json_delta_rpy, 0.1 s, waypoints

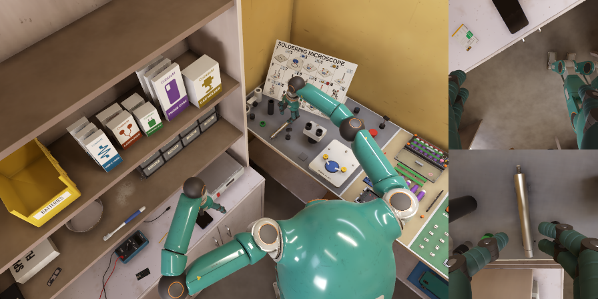R 679 -46 108, 10 8 -99, -87 -48 -13, 35, tips 0 -26 145, 12 25 146, -12 25 147. L 224 421 205, 0 0 -100, 0 -100 0, 126, tips 0 75 145, 12 -74 147, -12 -74 147. Base. Camera -253 332 1350, 55 -3 -84, -19 -98 -9

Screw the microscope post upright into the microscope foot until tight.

{"right": {"position": {"x": 11.2, "y": 5.2, "z": -46.6}, "rotation": {"roll": 0.1, "pitch": -0.8, "yaw": 0.8}, "grip": 0.28, "thumb": {"thumb_x": 0.0, "thumb_y": 0.6, "thumb_z": 0.3}, "index": {"index_x": 0.0, "index_y": -0.1, "index_z": 0.1}, "middle": {"middle_x": 0.0, "middle_y": 0.6, "middle_z": 0.3}}, "left": {"position": {"x": -1.1, "y": -0.1, "z": 0.3}, "rotation": {"roll": 0.1, "pitch": -0.2, "yaw": 0.0}}, "base": {"forward": 0.0, "left": 0.1, "turn_left": 0.0}}
